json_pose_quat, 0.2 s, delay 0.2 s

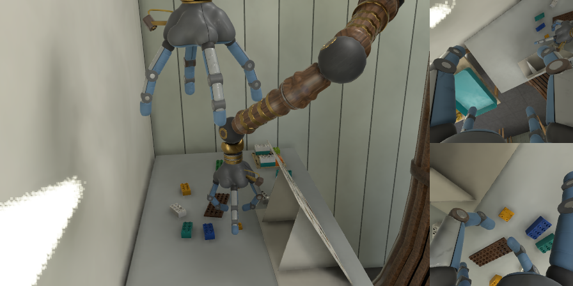R 586 -235 53, -1 -1 -100, 94 -33 -1, 43, tips 0 -31 163, 146 0 157, 0 31 163, -144 0 159. L 773 154 551, 0 0 -100, 0 -100 0, 195, tips 0 110 179, 110 0 179, 0 -110 179, -110 0 179. Camera 964 912 769, -25 -90 -37, -96 28 -5
{"right": {"position": [0.586, -0.235, 0.053], "rotation": [0.000, -0.816, -0.578, 0.007], "gripper": 0.043, "thumb": [0.000, -0.031, 0.163], "index": [0.146, 0.000, 0.157], "middle": [0.000, 0.031, 0.163], "ring": [-0.144, 0.000, 0.159]}, "left": {"position": [0.773, 0.154, 0.551], "rotation": [0.000, 1.000, 0.000, -0.001], "gripper": 0.195, "thumb": [0.000, 0.110, 0.179], "index": [0.110, 0.000, 0.179], "middle": [0.000, -0.110, 0.179], "ring": [-0.110, 0.000, 0.179]}}

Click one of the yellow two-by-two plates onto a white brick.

{"right": {"position": [0.590, -0.213, 0.036], "rotation": [0.001, -0.801, -0.599, 0.003], "thumb": [0.000, -0.031, 0.164], "ring": [-0.146, 0.000, 0.157]}}
